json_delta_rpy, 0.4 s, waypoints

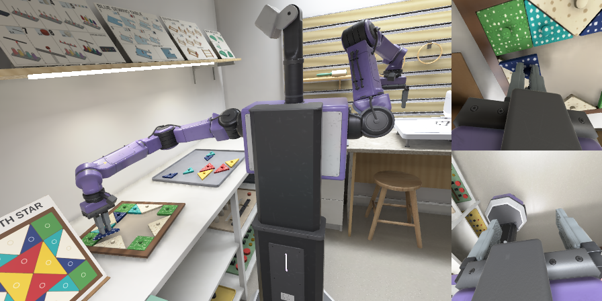R 474 -346 323, 0 0 -100, 0 -100 0, 94. L -326 621 55, 0 0 -100, 97 -25 0, 12. Base. Camera -834 -142 564, 86 41 -32, 40 -91 -11

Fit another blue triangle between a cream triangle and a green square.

{"right": {"position": {"x": 0.1, "y": 0.1, "z": 0.0}}, "left": {"position": {"x": -2.2, "y": 1.1, "z": -20.5}, "rotation": {"roll": 0.0, "pitch": 0.0, "yaw": -0.5}, "grip": 0.00}, "base": {"forward": -0.1, "left": 0.0, "turn_left": 0.0}}
